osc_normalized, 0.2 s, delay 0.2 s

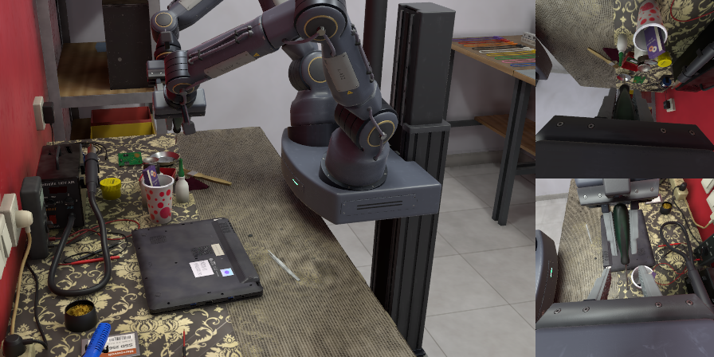R 460 -24 277, 0 71 -71, 100 0 0, 45. L 461 37 257, 0 -69 -72, 100 1 0, 26. Base. Camera 588 1452 747, -22 -89 -41, -97 23 1

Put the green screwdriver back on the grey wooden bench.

[-0.001, 0.086, -0.082, 0.000, 0.000, 0.000, 0.19, 0.000, 0.000, 0.000, 0.000, 0.000, 0.000, 1.00, 0.000, 0.000, 0.000]
